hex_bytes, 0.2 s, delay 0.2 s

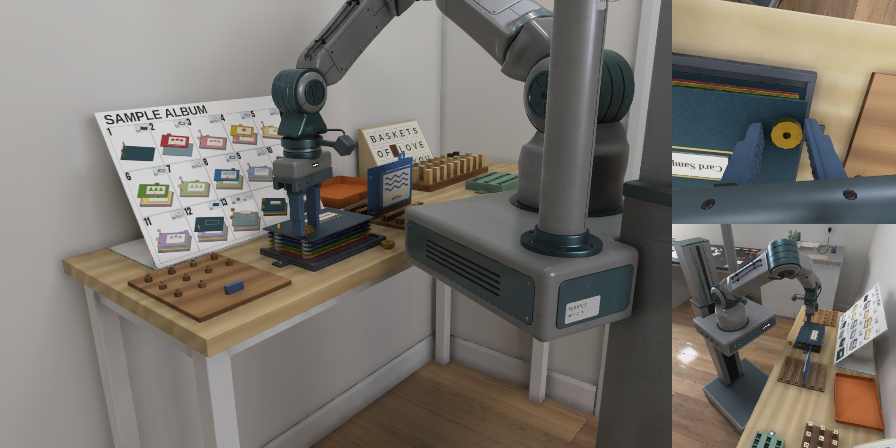R -62 269 891, -1 100 2, -51 1 -86, 35. Base. Camera 338, -1 29 96, 100 4 0

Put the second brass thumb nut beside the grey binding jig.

8047FD8037F37F4DAFAF3800800800
